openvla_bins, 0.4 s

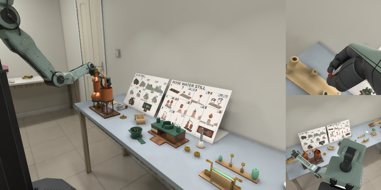R -342 -62 1541, 11 92 38, 72 -34 61, 6, tips 20 41 148, 31 68 149, 8 66 150, -13 51 68. Base. Camera 486, -1 -96 -27

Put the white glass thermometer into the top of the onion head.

127 125 122 128 128 128 0 128 127 128 128 128 128 128 129 129 128 128 128 128 128 128
